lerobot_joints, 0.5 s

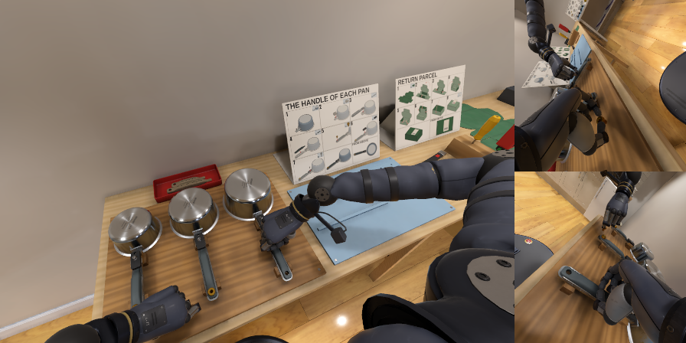R joints 64 70 -97 122 99 -36 -55, 349 -179 825, 3 8 -100, 2 100 8, 0, tips 17 38 105, 20 52 105, 7 44 74, -10 40 66, -22 39 59. L joints 7 53 -49 139 43 -53 -32, 294 88 821, 31 -6 -95, 1 100 -6, 5, tips 17 -32 107, 18 -59 108, 7 -45 63, -10 -43 56, -22 -42 51. Torso joints 690. Base. Head -23 46. Camera 121 -31 1403, 64 -27 -71, -39 -92 0
{"right_j1.pos": 63.9, "right_j2.pos": 70.1, "right_j3.pos": -96.7, "right_j4.pos": 121.6, "right_j5.pos": 99.0, "right_j6.pos": -36.5, "right_j7.pos": -54.7, "right_grip.pos": 0, "right_thumb_x.pos": 17.4, "right_thumb_y.pos": 38.5, "right_thumb_z.pos": 104.8, "right_index_x.pos": 19.5, "right_index_y.pos": 51.7, "right_index_z.pos": 105.3, "right_middle_x.pos": 6.7, "right_middle_y.pos": 43.5, "right_middle_z.pos": 74.0, "right_ring_x.pos": -10.1, "right_ring_y.pos": 39.9, "right_ring_z.pos": 65.6, "right_little_x.pos": -21.7, "right_little_y.pos": 39.4, "right_little_z.pos": 59.2, "left_j1.pos": 7.4, "left_j2.pos": 53.4, "left_j3.pos": -48.9, "left_j4.pos": 139.3, "left_j5.pos": 42.9, "left_j6.pos": -52.8, "left_j7.pos": -32.4, "left_grip.pos": 5, "left_thumb_x.pos": 16.8, "left_thumb_y.pos": -32.2, "left_thumb_z.pos": 107.0, "left_index_x.pos": 18.1, "left_index_y.pos": -59.5, "left_index_z.pos": 108.5, "left_middle_x.pos": 6.6, "left_middle_y.pos": -44.7, "left_middle_z.pos": 62.8, "left_ring_x.pos": -10.0, "left_ring_y.pos": -42.9, "left_ring_z.pos": 56.0, "left_little_x.pos": -21.7, "left_little_y.pos": -42.0, "left_little_z.pos": 51.0, "t1.pos": 690.0, "forward.pos": 0.0, "left.pos": 0.0, "turn_left.pos": 0.0, "pan.pos": -22.9, "tilt.pos": 45.8}

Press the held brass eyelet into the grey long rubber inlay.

{"right_j1.pos": 64.7, "right_j2.pos": 70.9, "right_j3.pos": -96.1, "right_j4.pos": 123.1, "right_j5.pos": 98.7, "right_j6.pos": -37.9, "right_j7.pos": -53.3, "right_grip.pos": 12, "right_thumb_x.pos": 17.5, "right_thumb_y.pos": 28.0, "right_thumb_z.pos": 106.8, "right_index_x.pos": 16.7, "right_index_y.pos": 67.9, "right_index_z.pos": 108.4, "right_middle_x.pos": 6.7, "right_middle_y.pos": 43.5, "right_middle_z.pos": 74.0, "right_ring_x.pos": -10.2, "right_ring_y.pos": 39.9, "right_ring_z.pos": 65.8, "right_little_x.pos": -21.4, "right_little_y.pos": 39.4, "right_little_z.pos": 59.0, "left_j1.pos": 11.4, "left_j2.pos": 51.3, "left_j3.pos": -48.2, "left_j4.pos": 141.2, "left_j5.pos": 45.0, "left_j6.pos": -58.2, "left_j7.pos": -30.0, "left_grip.pos": 0, "left_thumb_x.pos": 17.3, "left_thumb_y.pos": -37.3, "left_thumb_z.pos": 104.0, "left_index_x.pos": 19.2, "left_index_y.pos": -53.4, "left_index_z.pos": 105.4, "left_middle_x.pos": 6.6, "left_middle_y.pos": -44.7, "left_middle_z.pos": 62.7, "left_ring_x.pos": -10.3, "left_ring_y.pos": -42.5, "left_ring_z.pos": 56.3, "left_little_x.pos": -21.3, "left_little_y.pos": -41.7, "left_little_z.pos": 51.2, "t1.pos": 688.7, "forward.pos": 0.0, "left.pos": 0.0, "turn_left.pos": 0.0, "pan.pos": -23.0, "tilt.pos": 45.7}
